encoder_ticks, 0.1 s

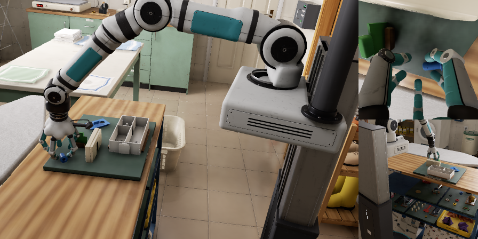R joints -11 75 63 -14 37 -41, 731 94 923, 12 -12 -98, 45 89 -6, 54, tips 0 -35 147, 33 -11 147, 21 29 147, -21 28 147, -33 -11 147. Torso joints 929. Camera 79 922 1582, 23 -86 -45, -95 -30 9
1923,2905,2764,1889,2467,1577,54,0,-35,147,33,-11,147,21,29,147,-21,28,147,-33,-11,147,929

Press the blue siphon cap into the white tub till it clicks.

1924,2880,2781,1898,2478,1545,55,0,-35,147,33,-12,147,20,29,147,-21,28,147,-33,-11,147,929
